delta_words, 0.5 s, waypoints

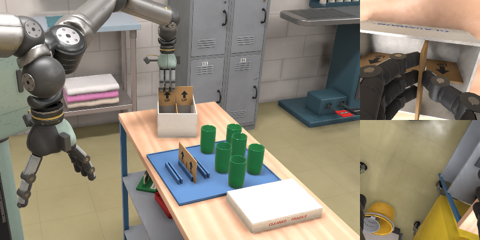R -240 517 745, 0 100 0, 66 0 75, 126, tips 0 -75 145, 23 74 147, 0 74 147, -23 74 147. L -35 676 1684, 1 99 -14, -6 14 99, 0, tips 0 9 144, 23 -6 146, 0 -6 146, -23 -6 146. Base. Camera 1569, 1 44 90, 100 -3 0

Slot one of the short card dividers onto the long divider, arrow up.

R right 0 tipaway 0 L right 2 down 22 near 1 tipleft 2t500476485i500515493m500514494r500513495 B500500500
